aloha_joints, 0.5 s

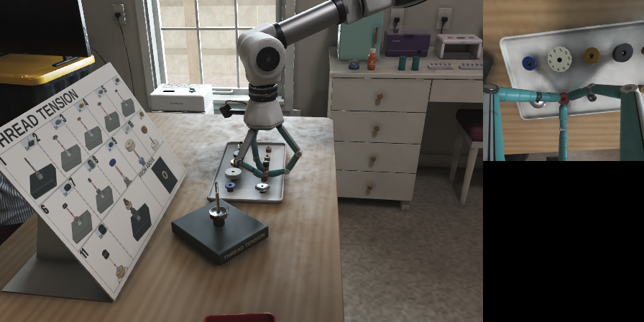R joints 70 48 -92 80 -101 71 -32, 546 -259 -3, 0 0 -100, -41 -91 0, 16, tips 0 -13 166, 14 7 167, -13 7 167. Torso joints 471. Base. Camera 300 582 494, 30 -84 -45, -95 -32 -3
[1.215, 0.839, -1.597, 1.390, -1.769, 1.245, -0.555, 0.09, 0.000, -0.013, 0.166, 0.014, 0.007, 0.167, -0.013, 0.007, 0.167, 0.471, 0.000, 0.000, 0.000]

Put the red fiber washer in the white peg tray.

[1.213, 0.838, -1.597, 1.386, -1.770, 1.242, -0.557, 0.00, 0.000, -0.011, 0.165, 0.011, 0.005, 0.166, -0.010, 0.005, 0.166, 0.471, 0.000, 0.000, 0.000]
